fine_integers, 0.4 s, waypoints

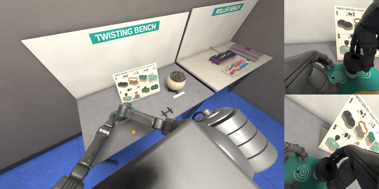R 502 -124 102, 1 0 -100, 87 -49 1, 37, tips 0 14 103, 21 65 105, 5 61 104, -9 34 48, -18 34 44. L 502 -63 68, 9 -70 -71, -100 -2 -10, 40, tips 12 -14 104, 20 -67 105, 5 -66 105, -8 -34 56, -17 -33 50. Base. Head -31 52. Camera 114 -40 790, 53 -32 -79, -52 -85 0
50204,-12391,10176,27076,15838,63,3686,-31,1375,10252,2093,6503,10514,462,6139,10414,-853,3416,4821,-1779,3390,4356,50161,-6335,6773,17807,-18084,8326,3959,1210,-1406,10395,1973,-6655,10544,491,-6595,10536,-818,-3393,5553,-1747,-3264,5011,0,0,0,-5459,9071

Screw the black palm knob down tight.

50456,-11424,10248,23472,20982,-45,4074,-70,1132,10219,2078,6747,10501,421,6400,10434,-738,3403,4825,-1750,3391,4344,50072,-6426,5801,17884,-18109,8316,4180,375,-1093,10393,1974,-6684,10542,442,-6323,10540,-905,-3396,5563,-1714,-3266,5012,3,-7,-6,-5449,9070
